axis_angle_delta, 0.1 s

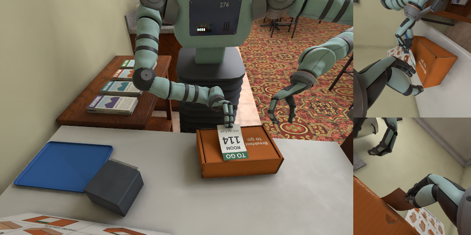R 451 40 906, 93 9 -36, 36 4 93, 0, tips 12 33 103, 18 41 105, 3 43 104. L 444 201 924, 61 4 -79, -16 98 -7, 35, tips 13 -15 105, 18 -63 106, 4 -63 105. Base. Camera 894 -72 1324, -75 -9 -66, -7 100 -6

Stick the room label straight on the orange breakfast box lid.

right position: -0.9 -0.2 -1.3; rotation: -0.34 0.91 0.25 0.2; thumb: 0.5 1.3 -0.5; index: -0.1 -0.9 -0.4; middle: 0.1 -0.4 -0.2
left position: 1.5 -0.6 -0.5; rotation: -0.07 1.00 0.05 9.5; gripper: 3.6; thumb: 0.0 0.0 0.0; index: 0.0 0.0 0.0; middle: 0.0 0.0 0.0
